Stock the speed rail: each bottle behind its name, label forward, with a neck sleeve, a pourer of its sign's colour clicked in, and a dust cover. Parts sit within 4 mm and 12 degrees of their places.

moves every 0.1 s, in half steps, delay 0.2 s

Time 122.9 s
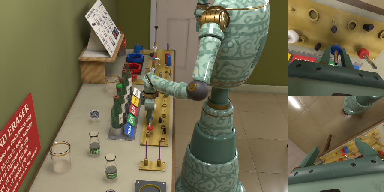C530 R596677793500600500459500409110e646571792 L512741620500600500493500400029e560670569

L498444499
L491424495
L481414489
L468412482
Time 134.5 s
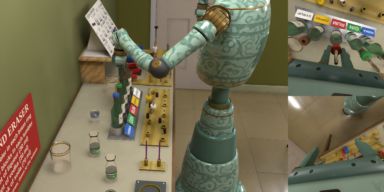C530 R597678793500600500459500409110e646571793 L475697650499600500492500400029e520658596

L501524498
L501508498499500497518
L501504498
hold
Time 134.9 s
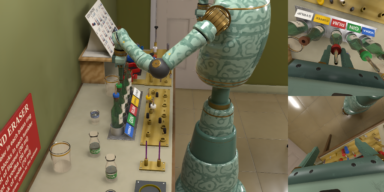C530 R597678793500600500459500409110e646571793 L475697650499600500492500400029e519658595

L504494501
hold
L500498500
hold
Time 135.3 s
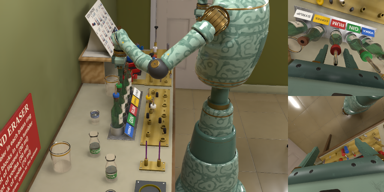C530 R596677793500600500459500409110e646570792 L475698650500600500492500400047e519658595

hold
hold
hold
hold
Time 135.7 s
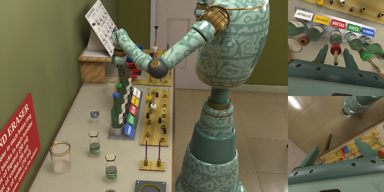C530 R596677793500600500459500409110e646570792 L475698650500600500492500400047e519657595

L524496498500502500500
L553494496500504500500
L575502494501508498500e523506462
L587514496501508498500e530514464
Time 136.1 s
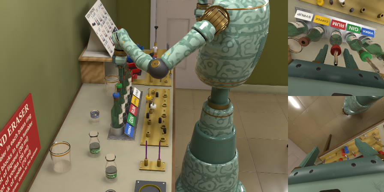C530 R596677793500600500459500409110e646570792 L477697650500600500491500400047e520657594

L588532499500508500500e537522469
L581548501500510500500e541528477
L577558501501510498500e545534483
L572562502501508498500e547538490
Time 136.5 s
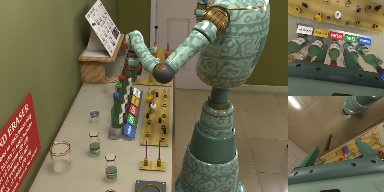C530 R596677793500600500459500409110e646570792 L494700649500600500486500401047e526660586

L568566502499508497500e550538493
L561566502500508500500
L544556502500506500500
L530546501500506500500
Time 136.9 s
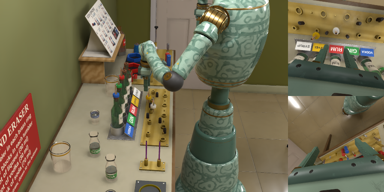C530 R596677793500600500459500409110e646570792 L510714650501600500479500402047e537668583

L515524501
L504506500
hold
hold
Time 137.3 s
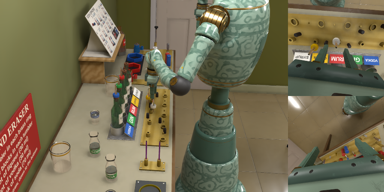C530 R596677793500600500459500409110e646570792 L517724650500600500475500403047e543672583

L501522498
L499544497498500499500
L500552500
L502554501
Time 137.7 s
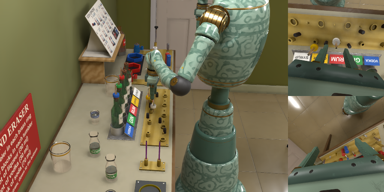C530 R596677793500600500459500409110e646570792 L517726650500600500475500403047e544673583

L503550499
L501542498
L500524500
L500508500
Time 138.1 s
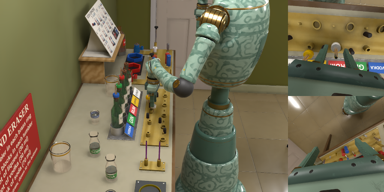C530 R596677793500600500459500409110e646570792 L517737650501600499475500403047e547676585

hold
L501498498500500500460
L500498500500500500460
L500500500500500500461
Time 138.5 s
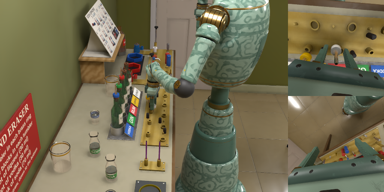C530 R596677793500600500459500409110e646570792 L517741650501600500475500403047e548676586

hold
hold
hold
L500472500502498501500
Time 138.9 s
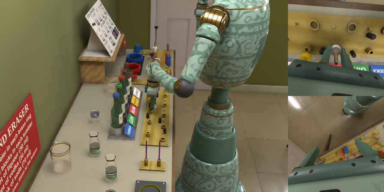C530 R596677793500600500459500409110e646570792 L517741650501600499475500403029e548676586

L499442502502496501500
L491422512500496500500
L484416526498496499500e464492523
L472418541498494499500
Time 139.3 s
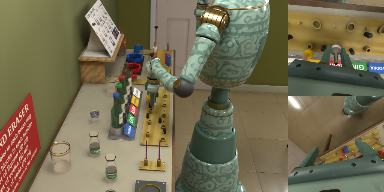C530 R596677793500600500459500409110e646570792 L517735650500600500476500403029e547675584

L464424555501494498500
L462432562501494498500
L460436566500494500500
L459440568500496500500
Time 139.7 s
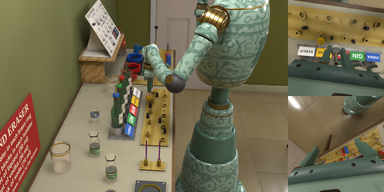C530 R596678793500600500459500409110e646570792 L512717658501600500480500402029e537672591

L458442567500496500500
L458442567502494501500e454466572
L458442567502494501500
L456444567502496501500e454446566
